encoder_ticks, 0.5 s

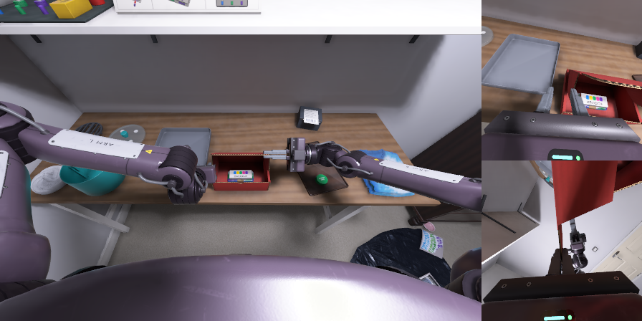R joints 68 63 -103 98 11 55 24, 466 -89 236, 0 100 1, -76 0 -65, 2. L joints 93 39 -116 131 -70 -63 4, 460 133 173, 76 1 -65, 6 -100 5, 33. Torso joints 776. Base. Head 0 54. Camera 129 -3 677, 58 0 -82, 0 -100 0
2817,2761,878,3162,2168,2675,2323,2,3109,2495,731,3541,1253,1331,2091,33,776,0,0,2048,2049,2667

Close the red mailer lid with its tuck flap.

2814,2760,877,3160,2170,2675,2321,0,3299,2558,788,3387,1282,1813,1834,54,776,0,0,2048,2048,2667
